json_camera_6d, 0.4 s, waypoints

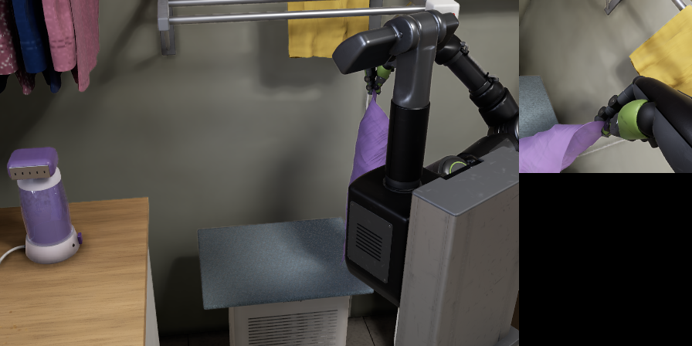R 270 -196 1511, -4 80 60, -63 -48 61, 0, tips 8 48 110, 24 51 110, 9 58 117, -12 48 55, -26 46 51. Camera 1149, -1 -87 -50
{"arm": {"position": [0.270, -0.196, 1.511], "rotation": [-0.776, 0.353, -0.523, -0.630, -0.482, 0.609], "gripper": 0.000, "thumb": [0.008, 0.048, 0.110], "index": [0.024, 0.051, 0.110], "middle": [0.009, 0.058, 0.117], "ring": [-0.012, 0.048, 0.055], "little": [-0.026, 0.046, 0.051]}}

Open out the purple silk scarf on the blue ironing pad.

{"arm": {"position": [0.283, -0.197, 1.508], "rotation": [-0.781, 0.343, -0.523, -0.623, -0.493, 0.608], "gripper": 0.000, "thumb": [0.023, 0.083, 0.089], "index": [0.021, 0.038, 0.103], "middle": [0.003, 0.032, 0.102], "ring": [-0.012, 0.047, 0.055], "little": [-0.026, 0.046, 0.051]}}
